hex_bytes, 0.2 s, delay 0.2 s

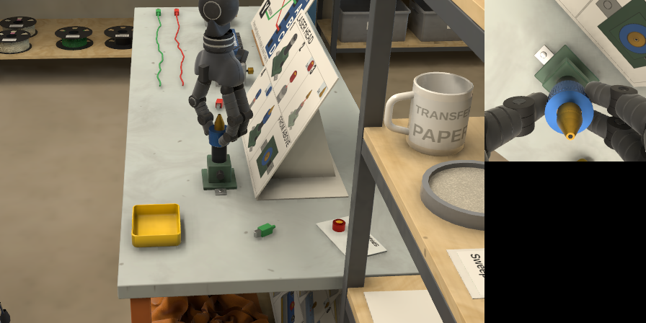R -34 732 1484, 0 100 0, 74 0 -67, 32, tips 0 -26 176, 15 27 178, -15 29 178. Camera 849, 1 48 88, 100 -2 0

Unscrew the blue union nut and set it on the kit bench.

80580C7F87FE7FDBF8BB08007D3804800828806800824805
